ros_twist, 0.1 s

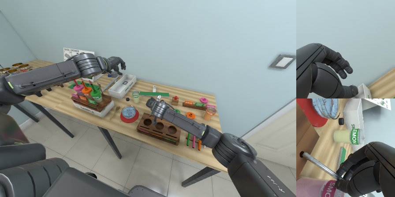R 571 138 105, 64 -17 -75, 31 95 4, 4, tips 13 30 104, 20 46 105, 5 47 105, -9 36 47, -18 35 43. L 548 321 346, 52 -1 -86, -86 -1 -52, 20, tips 12 -23 105, 20 -56 105, 5 -56 105, -8 -34 56, -18 -33 50. Base. Head 19 43. Camera 132 30 600, 69 24 -68, 33 -95 0

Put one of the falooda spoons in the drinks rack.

right_twist: {linear: {x: -0.036, y: 0.015, z: 0.027}, angular: {x: -0.19, y: -0.60, z: 0.01}}
right_gripper: {position: 0.000}
right_thumb: {thumb_x: 0.000, thumb_y: 0.000, thumb_z: 0.000}
right_index: {index_x: 0.000, index_y: 0.000, index_z: 0.000}
right_middle: {middle_x: 0.000, middle_y: 0.000, middle_z: 0.000}
right_ring: {ring_x: 0.000, ring_y: 0.000, ring_z: 0.000}
right_little: {little_x: 0.000, little_y: 0.000, little_z: 0.000}
left_twist: {linear: {x: 0.000, y: 0.000, z: 0.000}, angular: {x: 0.00, y: 0.00, z: 0.00}}
left_gripper: {position: 0.021}
left_thumb: {thumb_x: 0.000, thumb_y: 0.000, thumb_z: 0.000}
left_index: {index_x: 0.000, index_y: 0.000, index_z: 0.000}
left_middle: {middle_x: 0.000, middle_y: 0.000, middle_z: 0.000}
left_ring: {ring_x: 0.000, ring_y: 0.000, ring_z: 0.000}
left_little: {little_x: 0.000, little_y: 0.000, little_z: 0.000}
cmd_vel: {linear: {x: 0.000, y: 0.000}, angular: {z: 0.00}}
head: {pan: 0.00, tilt: 0.00}
